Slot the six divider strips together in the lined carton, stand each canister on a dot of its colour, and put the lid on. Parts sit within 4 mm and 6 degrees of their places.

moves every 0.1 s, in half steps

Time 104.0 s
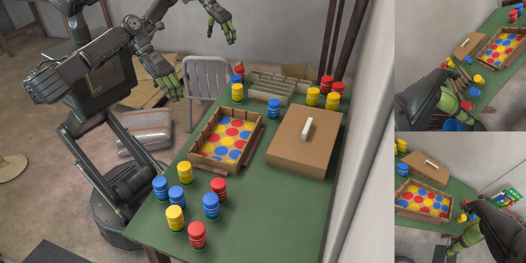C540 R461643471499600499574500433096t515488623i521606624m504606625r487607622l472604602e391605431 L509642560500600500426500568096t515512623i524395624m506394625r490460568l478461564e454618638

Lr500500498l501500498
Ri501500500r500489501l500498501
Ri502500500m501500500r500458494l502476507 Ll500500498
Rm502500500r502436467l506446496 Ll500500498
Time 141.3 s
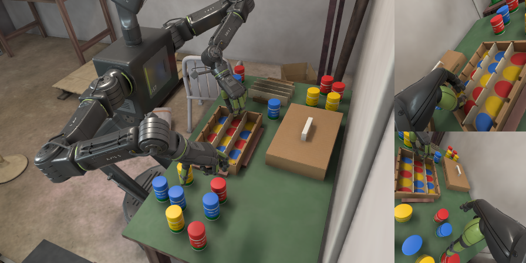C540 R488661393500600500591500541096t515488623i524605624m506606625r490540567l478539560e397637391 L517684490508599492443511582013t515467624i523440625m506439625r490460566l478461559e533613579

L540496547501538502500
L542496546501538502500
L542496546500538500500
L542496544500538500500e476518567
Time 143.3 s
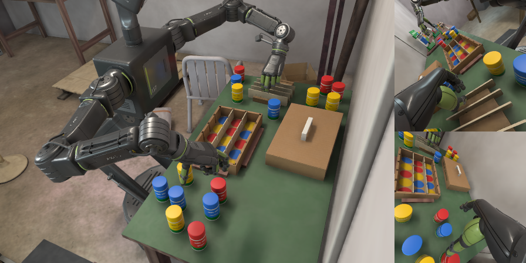C540 R488661393500600500591500541096t515488623i524605624m506606625r490540567l478539560e397637391 L554687528496600493553508584013t515467624i523440625m506439625r490460566l478461559e527632608

hold
hold
L500510500501500498500
L499524498
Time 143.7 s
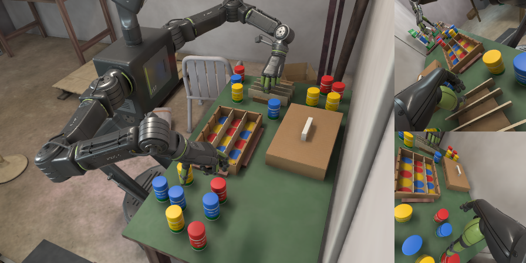C540 R488661393500600500591500541096t515488623i524605624m506606625r490540567l478539560e397637391 L554689528497600494553507585013t515467624i523440625m506439625r490460566l478461559e527632608

L498530499
L498530501
L499522502
L499514502
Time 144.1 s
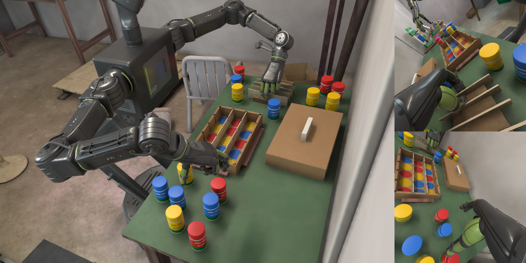C540 R488661393500600500591500541096t515488623i524605624m506606625r490540567l478539560e397637391 L554695527497600494553507585012t515467624i523440625m506439625r490460566l478461559e528634607

L498506501
L499504502
Lt500502501
hold
Lt500503501
Lt500503501
Lt500496500i500503500m500505500
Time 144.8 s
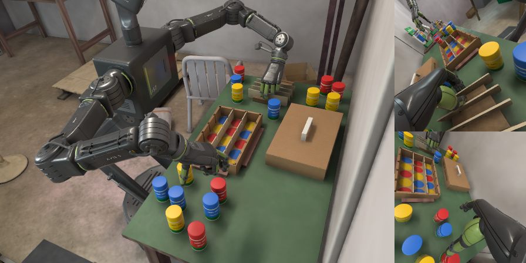C540 R488661393500600500591500541096t515488623i524605624m506606625r490540567l478539560e397637391 L554695527497600494553506585012t515466624i523440625m506439625r490460566l478461559e528635607

hold
Lt500495500i500503500m500505500
Lt500495500i500504500m500505500
Lt500496500m500505500
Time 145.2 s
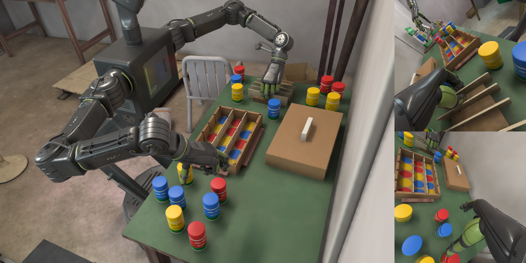C540 R488661393500600500591500541096t515488623i524605624m506606625r490540567l478539560e397637391 L554696528497600494553507585003t515462624i523443625m506444625r490460566l478461559e528635607

Li500504500m500503500
Lt500500499i500504500m500499499
Lm500499499
Lt501490497i499502499m500505498r500500499
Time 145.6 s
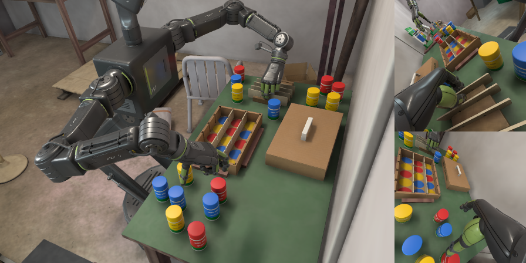C540 R488661393500600500591500541096t515488623i524605624m506606625r490540567l478539560e397637391 L554695527497600494553507585001t515462625i524446626m506445625r490460566l478461559e528635607

Lt502481494i499505497m500509497r500500497l501500498
Lt502476491i498507496m499511495
L498492501t502479492i498509496r500500497l501499497
L498484501r500500497
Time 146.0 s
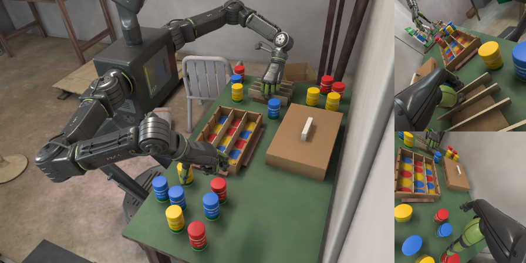C540 R488661393500600500591500541096t515488623i524605624m506606625r490540567l478539560e397637391 L554695528497600494553507585000t515459624i523446625m506446625r490460563l479461557e528635608

L498474501l500500498
L500468500r500500497l500500498
L500456500
L498444501r500500497l500499498e499478498
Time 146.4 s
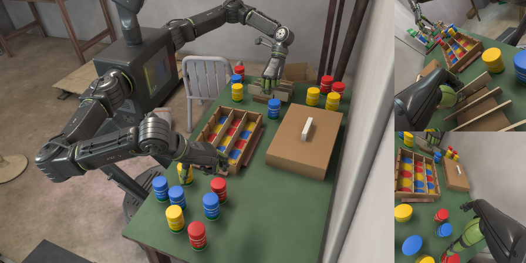C540 R488661393500600500591500541096t515488623i524605624m506606625r490540567l478539560e397637391 L554688527497600494553507585000t515459624i523446625m505446625r491460560l479460554e527633608

L498428501e498470499
L495420495m500511494r500499498l500499498e497470497
L477436471e501472489
L457458444500498500500
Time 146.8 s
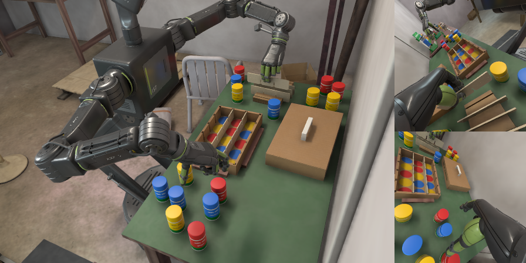C540 R488661393500600500591500541096t515488623i524605624m506606625r490540567l478539560e397637391 L553675526498600494553507585000t515459624i523446625m506446625r491460558l479459552e527626607

L446480426500496500500r499499499l500499499
L440494421500496500500
L438502420e517484458
L438502420500496500500r500499499e517480451
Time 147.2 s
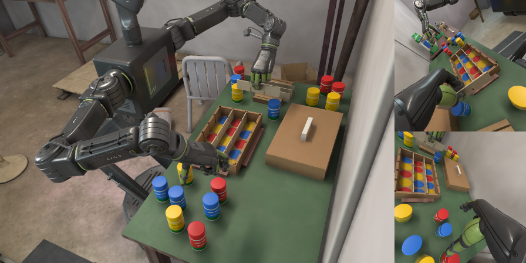C540 R488661393500600500591500541096t515488623i524605624m506606625r490540567l478539560e397637391 L539671508498600495551506586000t515459624i523446625m506446625r490459557l478458551e530623599

L438504420e516476446
L437506418498496501500
L440504420
L438506420498498501500e511478428
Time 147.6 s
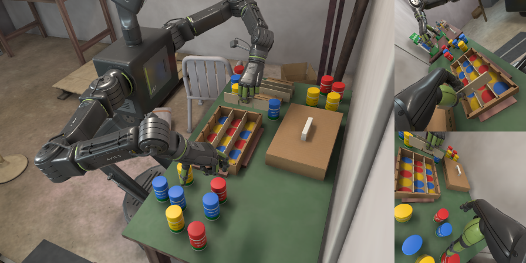C540 R488661393500600500591500541096t515488623i524605624m506606625r490540567l478539560e397637391 L527673492497600495549506587000t515459624i523446625m506446625r490458556l478458551e533619586

L438506422500496500500
L440506420499496498500
L440506420498496499500e496476414
L440508421e490474413
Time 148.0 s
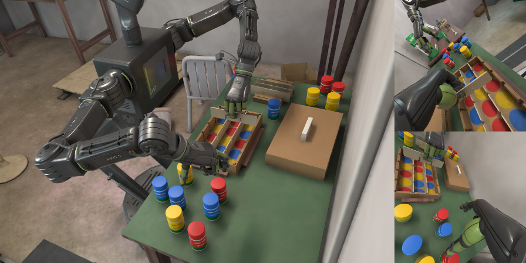C540 R488661393500600500591500541096t515488623i524605624m506606625r490540567l478539560e397637391 L512675471498600495546506588000t515459624i523446625m506446625r490458556l478458551e534613567

L444508429498496501500
L451508437
L458508449499498498500
L468508459499498498500
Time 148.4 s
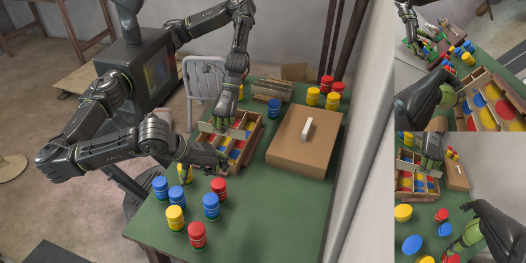C540 R488661393500600500591500541096t515488623i524605624m506606625r490540567l478539560e397637391 L501677457498600495545505589000t515459624i523446625m506446625r490458556l478458551e530609550

L478508473
L487510485
L495510495e494498485
L496508501
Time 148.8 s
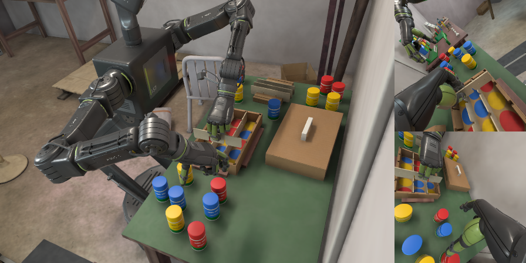C540 R488661393500600500591500541096t515488623i524605624m506606625r490540567l478539560e397637391 L498680452498600495544505590000t515459624i523446625m506446625r490458556l478458551e529609545

hold
Lt502481492m499512493r500499499
hold
L501498502
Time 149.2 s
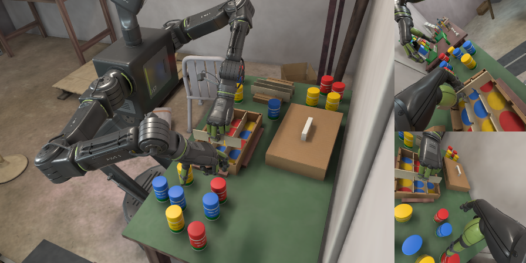C540 R488661393500600500591500541096t515488623i524605624m506606625r490540567l478539560e397637391 L497680452498600495544505590000t515459624i523446625m507447625r490458556l478458551e528609544

hold
hold
L499500504498502501500
L502502506496504501500
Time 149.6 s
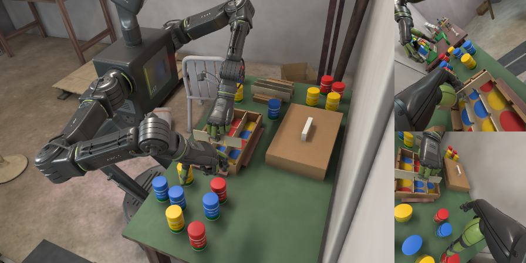C540 R488661393500600500591500541096t515488623i524605624m506606625r490540567l478539560e397637391 L497680452498600494545506589000t515459624i523446625m507447625r490457556l478458551e529609545

L502506508495506504500
L500512506497506503500
L499514504498504501500
L499516502
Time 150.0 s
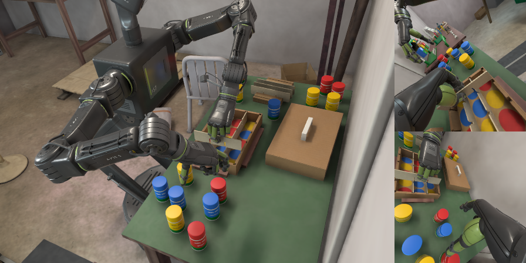C540 R488661393500600500591500541096t515488623i524605624m506606625r490540567l478539560e397637391 L498683453496600492548509587000t515459624i523446625m507447625r490457556l478458551e531614546

L499518502
L499518502
L501524502
L501532504
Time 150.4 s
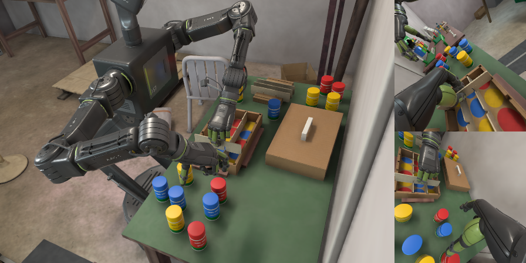C540 R488661393500600500591500541096t515488623i524605624m506606625r490540567l478539560e397637391 L498688452496600492548509587000t515459624i523446625m507447625r490457556l478458551e532617545

L499536504
L499536502e501514487
L499528502e498508486
L499520502
